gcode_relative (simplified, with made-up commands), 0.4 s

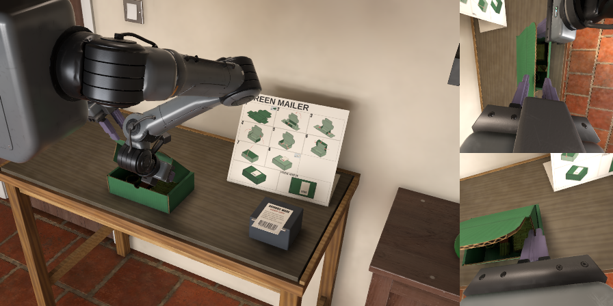R 414 -99 135, 72 -1 -69, -4 -100 -3, 2. L 384 40 263, 27 -32 -91, -92 18 -34, 30. Base. Camera -579 -740 927, 78 35 -52, 42 -91 2

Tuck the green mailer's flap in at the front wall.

T1 G91 G1 X0.0 Y0.0 Z0.0 A0.0 B0.0 C0.0 S3.9
T2 G91 G1 X5.3 Y-38.8 Z-18.3 A8.6 B4.4 C12.6 S30.2
